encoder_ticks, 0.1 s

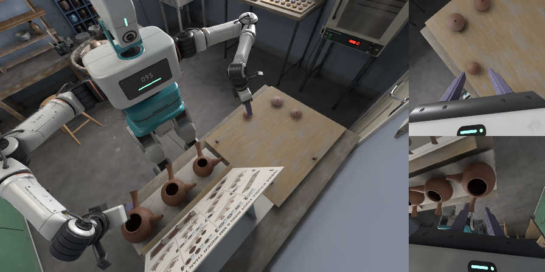R joints 115 44 -124 70 -52 102 37, 450 -327 197, -41 13 -90, -30 -96 -1, 45. L joints 93 79 -99 134 -107 94 121, 343 374 100, 11 25 -96, 92 -40 0, 70. Torso joints 369. Base. Camera 758 -133 836, -48 27 -84, 60 80 -9
3360,2544,641,2845,1454,3213,2472,45,3108,2952,922,3573,831,3115,3425,70,369,0,0,2048

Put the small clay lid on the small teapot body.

3360,2544,641,2845,1454,3213,2472,45,3074,2977,905,3556,801,3083,3458,70,369,0,0,2048
